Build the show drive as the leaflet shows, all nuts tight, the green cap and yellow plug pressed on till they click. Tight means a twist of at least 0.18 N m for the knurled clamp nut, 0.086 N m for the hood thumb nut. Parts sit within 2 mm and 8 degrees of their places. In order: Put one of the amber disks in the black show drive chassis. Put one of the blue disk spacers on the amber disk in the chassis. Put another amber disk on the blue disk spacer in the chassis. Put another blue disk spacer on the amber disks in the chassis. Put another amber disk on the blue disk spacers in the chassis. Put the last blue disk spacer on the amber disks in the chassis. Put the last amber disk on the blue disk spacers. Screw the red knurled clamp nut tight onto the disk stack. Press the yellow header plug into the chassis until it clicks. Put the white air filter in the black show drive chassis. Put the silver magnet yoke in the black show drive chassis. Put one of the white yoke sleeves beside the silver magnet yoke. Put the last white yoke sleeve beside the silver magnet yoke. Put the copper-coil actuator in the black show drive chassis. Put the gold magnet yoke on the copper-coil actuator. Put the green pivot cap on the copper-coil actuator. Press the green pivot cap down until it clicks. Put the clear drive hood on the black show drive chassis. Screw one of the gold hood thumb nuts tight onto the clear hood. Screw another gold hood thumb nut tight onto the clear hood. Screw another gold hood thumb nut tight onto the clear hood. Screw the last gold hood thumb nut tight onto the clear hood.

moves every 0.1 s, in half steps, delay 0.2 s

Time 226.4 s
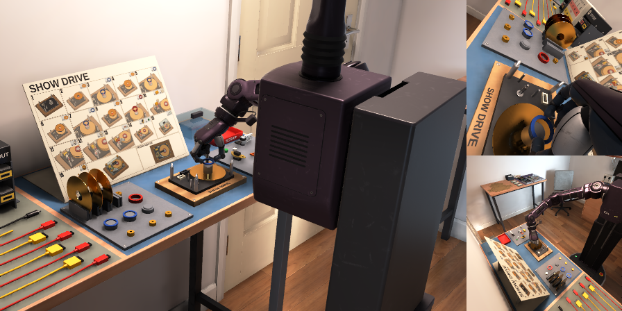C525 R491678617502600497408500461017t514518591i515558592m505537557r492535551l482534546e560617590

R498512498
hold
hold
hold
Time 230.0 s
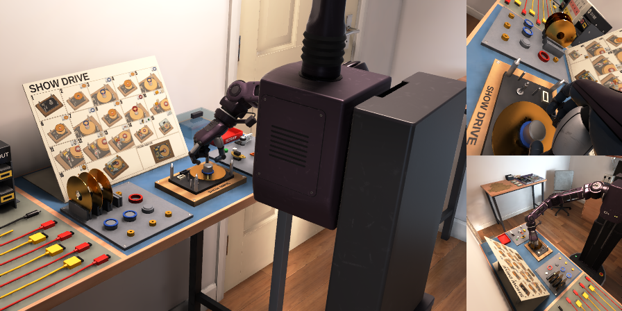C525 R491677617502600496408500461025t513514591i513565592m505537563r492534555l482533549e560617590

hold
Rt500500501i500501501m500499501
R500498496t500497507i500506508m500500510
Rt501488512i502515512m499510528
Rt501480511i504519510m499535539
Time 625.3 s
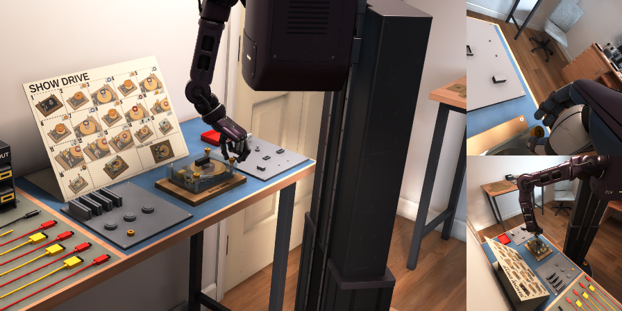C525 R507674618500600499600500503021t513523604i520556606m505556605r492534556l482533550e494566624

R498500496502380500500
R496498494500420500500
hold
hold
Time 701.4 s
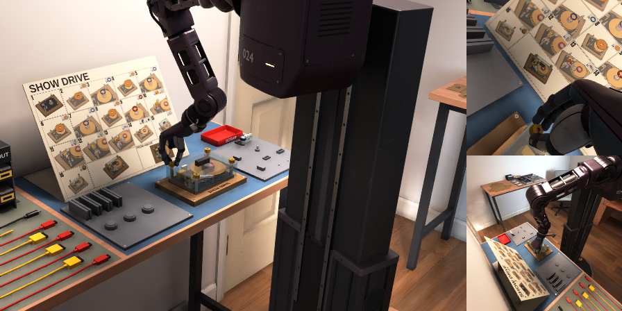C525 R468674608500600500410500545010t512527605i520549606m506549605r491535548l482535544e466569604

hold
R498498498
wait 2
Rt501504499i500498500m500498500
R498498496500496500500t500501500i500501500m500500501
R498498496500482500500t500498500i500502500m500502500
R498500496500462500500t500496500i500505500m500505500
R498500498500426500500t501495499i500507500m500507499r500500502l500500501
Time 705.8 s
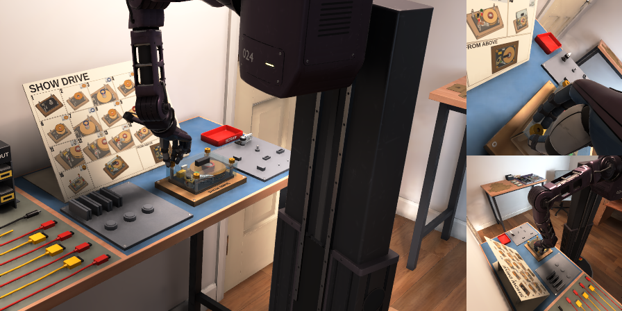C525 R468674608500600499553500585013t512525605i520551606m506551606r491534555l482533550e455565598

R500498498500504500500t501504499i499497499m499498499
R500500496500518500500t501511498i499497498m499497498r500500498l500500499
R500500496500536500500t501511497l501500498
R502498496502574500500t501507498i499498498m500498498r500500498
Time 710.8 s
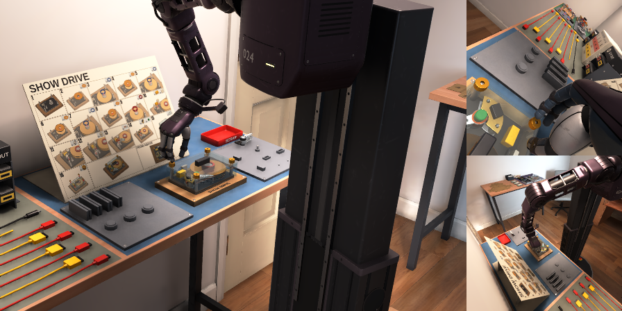C525 R471671611499600500435500424022t512522604i520557605m505557605r492534556l482533550e468568605

R488500502500412498500
R494504500500452500500
R500510496
R502512496
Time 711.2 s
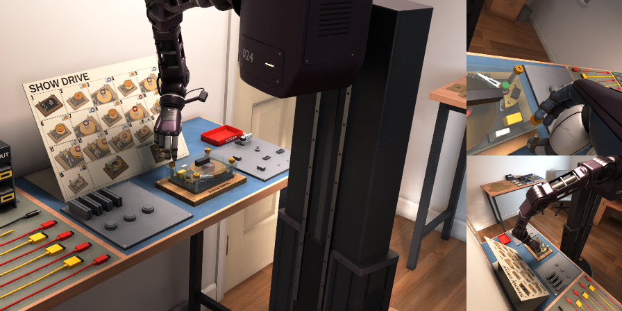C525 R468671613500600500496500400022t512522604i520557605m505557605r492534556l482533550e465570603

R502514496500504500500
R502516498502508500500
R504518498502522500500
R508518498502546500500i500502501m501501501
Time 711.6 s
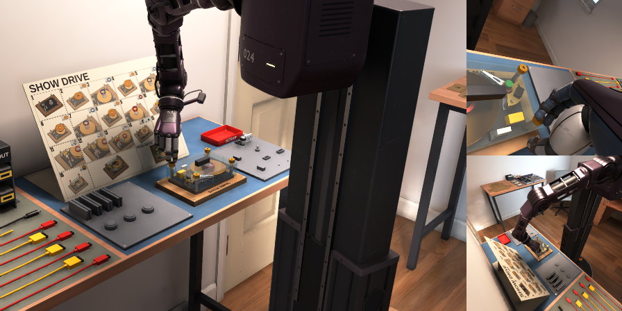C525 R468672612499600499497499400021t512522604i520556605m505556605r492534556l482533550e465572603

R510518498502564498500
R512518498502572498500i500504501
R514516494502572498500i500506502
R514516492502572498500i500507502m500501502
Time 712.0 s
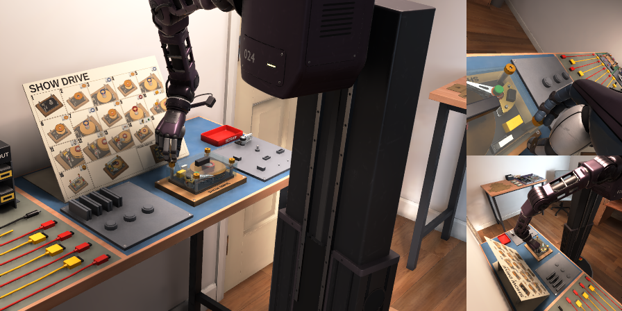C525 R470672612500600499466499406020t512522604i520553604m505557604r492534556l482533550e467572604

R514516492502572498500i500508503
R514516490502572498500i501510503
R512516488502574496500i501511503m500500503
R510516486502574496500i501512503
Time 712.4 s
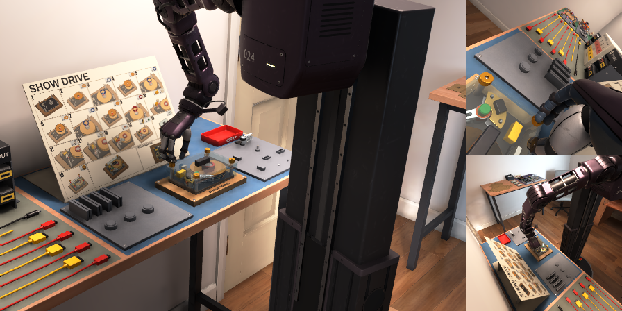C525 R471672611498600499426498433020t512522604i519552604m505558604r492534556l482533550e469571605

R510518484500574496500i502513503m500498502
R508518484500572496500i502515503
R506518484500574494500m500497502e494510494
R506518482500572494500i503516502
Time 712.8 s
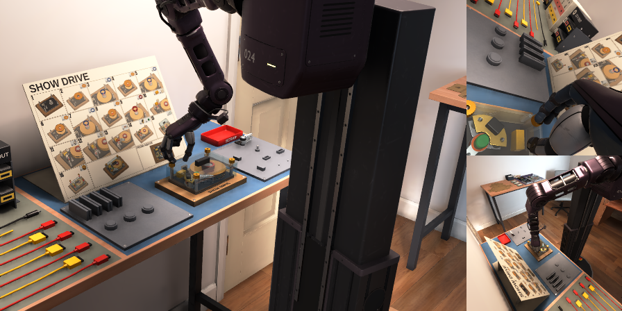C525 R472672609497600500403498477021t512522604i519552604m506559605r492534556l482533550e470570606

R504518482498572496500i503516502m500495502
R502518482498572496500i503517502
R502520484496560494500m499494501
R506520488496532494500i501506500
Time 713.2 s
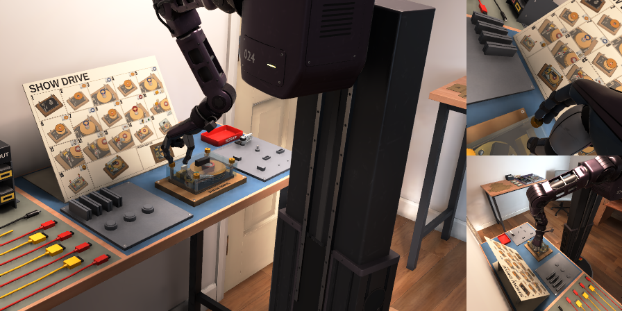C525 R472672607497600501403497525025t512522604i520559606m506560606r492534556l482533550e468570605

R510518490i499492499m499494501
Ri498489499
Ri498491499m500494502
R512516492
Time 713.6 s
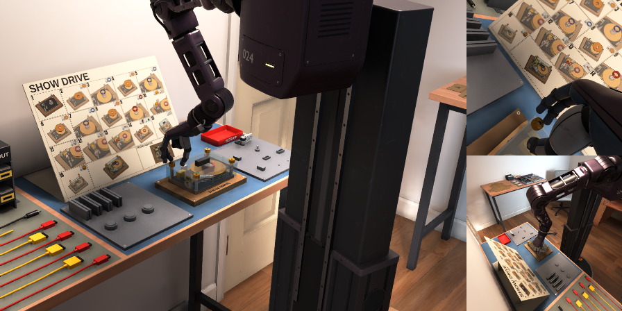C525 R471672606497600502410497543027t512522604i521564606m505559605r492534556l482533550e467570605

R512510492
R512502492i500499500m500493501
R510496492496494494500
R508492494498480494500m500491499
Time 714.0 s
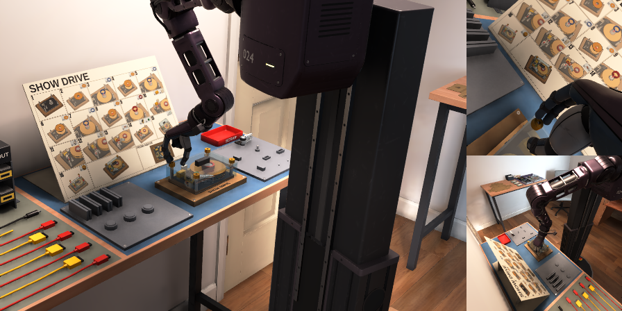C525 R472672606498600502410497544024t512522604i520557605m505559607r492534556l482533550e467570605

R506492506500444498500m500496499
R504494516500408498500m500503499
R502498520500388498500m500505499
R498500518500380498500
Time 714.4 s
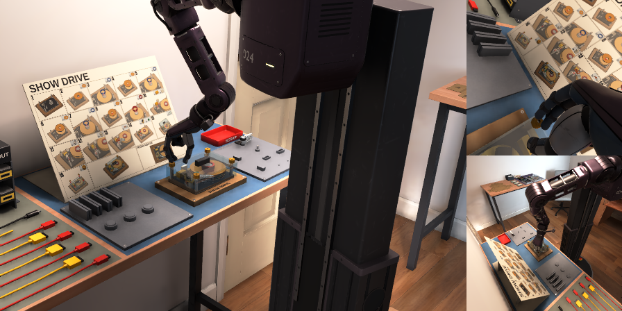C525 R473671606499600501402499519019t512522604i520557606m505551606r492534556l482533550e467568605

R494500514498382500500m500503500
R492500512500390500500
R494502506500428500500
R498506500
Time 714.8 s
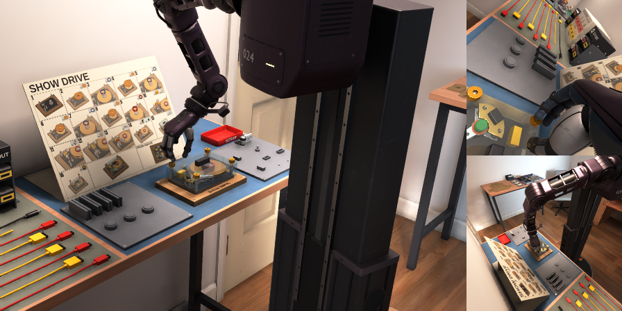C525 R472671611499600500419500441022t512522604i520557606m505557605r492534556l482533550e468568606

R502512494
R502514494
R500514496500504498500
R502518496500512498500
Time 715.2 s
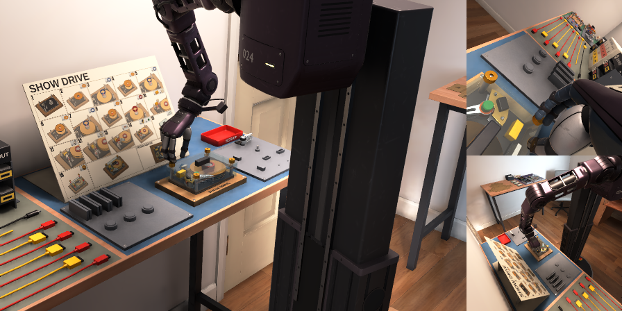C525 R472672611499600500434499425022t512522604i520556605m505557605r492534556l482533550e469570605

R504518494502530498500
R508518492502548498500i501503501
R510518492502560498500
R510518490500564498500i501505502m500502501
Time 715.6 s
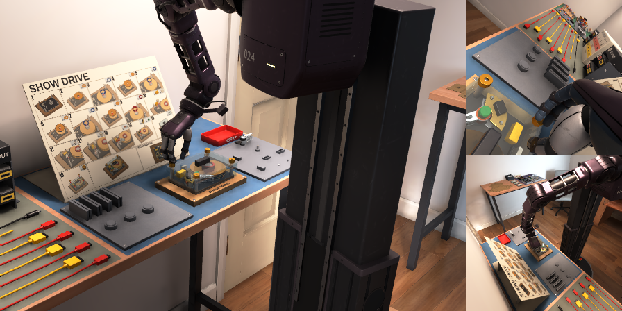C525 R472672611499600500422499437020t512522604i520553604m505556604r492534556l482533550e469570605

R510516488500562498500i501507502m500502502
R508516486500562496500
R506516486500562496500i501510503
R506516484500564496500i501511503
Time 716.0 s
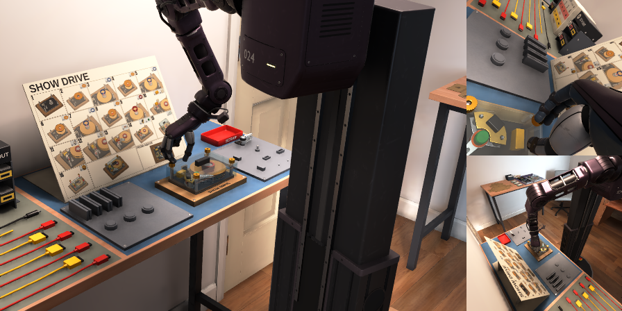C525 R472673609498600500405498470020t512522604i519552604m505558604r492534556l482533550e470570606

R504516484500562496500i502512503
R502516482498562496500i502513503m500498502
R500516482498564496500i503514503m500497502e492512492
R500518484498560496500i503515503
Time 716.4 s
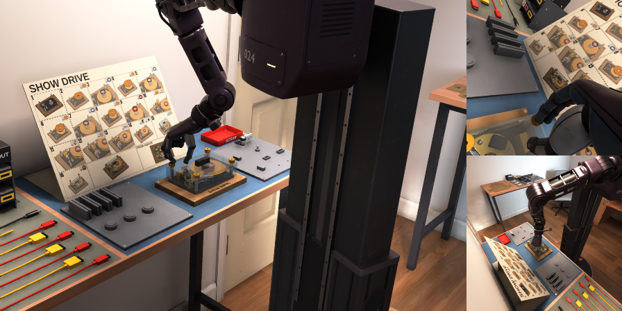C525 R473672608498600501401498512021t512522604i519552604m505560605r492534556l482533550e470570606

R500518486498538494500i503515502m500495502
R502518490496516494500i502516502
Ri502515502m500494502
Rm500493501
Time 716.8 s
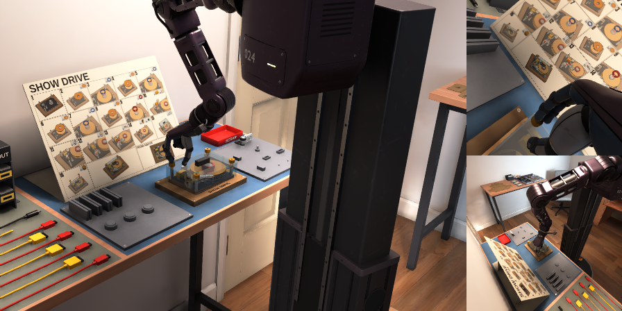C525 R472672606498600502410498543023t512522604i520556605m505560605r492534556l482533550e468570605

hold
R504516492m500493501
R504508492i501510501
R506500492496498496500i501506500m500493500
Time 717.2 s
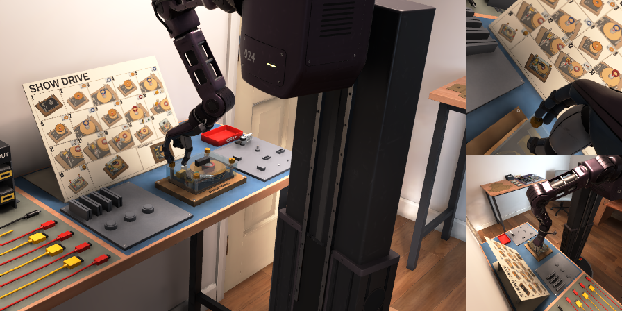C525 R472672606498600502410498543025t512522604i520559606m505559606r492534556l482533550e468570605

R508492490498490496500i499492499m500494500
R508490496498464496500i499490499
R506492508500424498500i499491499m500500499
R504498518500394498500m500504499
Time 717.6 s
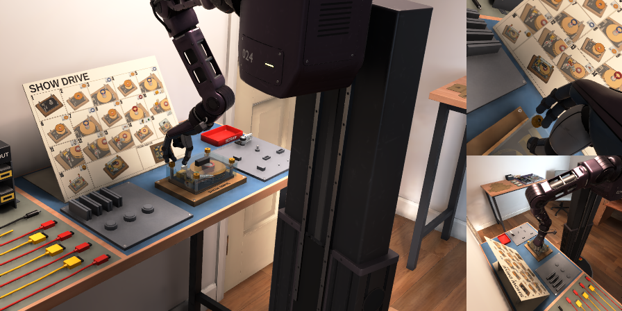C525 R473671606500600500406499534022t512522604i521561606m505552606r492534556l482533550e467568605

R502500520500382500500
R498500518500382498500m500503500
R492500514500382498500
R490502510500406498500m500501500
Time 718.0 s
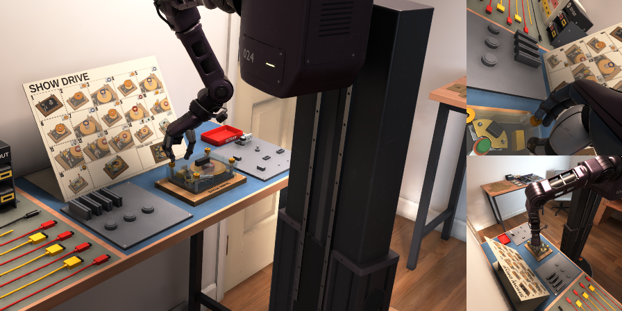C525 R473671610500600500405500469022t512522604i520557605m505556605r492534556l482533550e468568606

R496504504500450500500
R500508498
R500512496
R500514496500502500500
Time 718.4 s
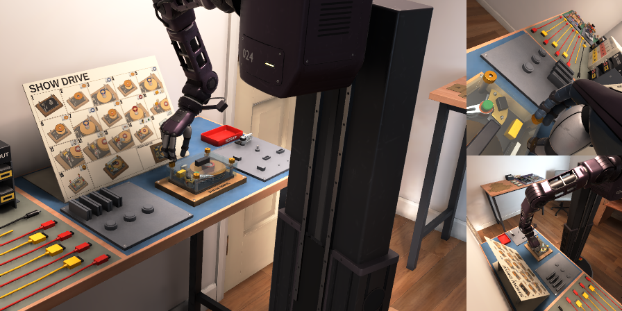C525 R472672612500600500434500425022t512522604i520557605m505557605r492534556l482533550e468569605

R500516496500506498500
R504518494500520498500
R506518492500540498500i500502501
R508516490502556498500m500502501
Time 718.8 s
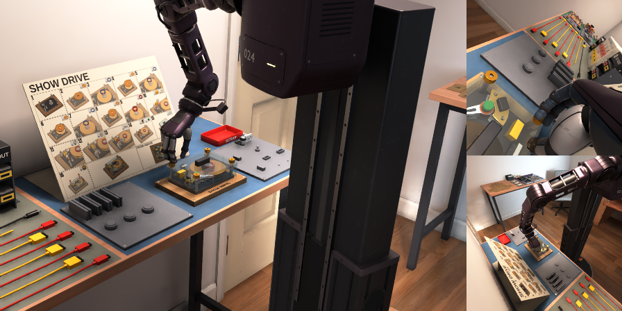C525 R472672611499600500431499428020t512522604i520555604m505555604r492534556l482533550e469571605

R510516490502562498500i500504502
R510516488502564498500i500506502m500503502
R508516486500564498500
R508516484500562496500i500508502
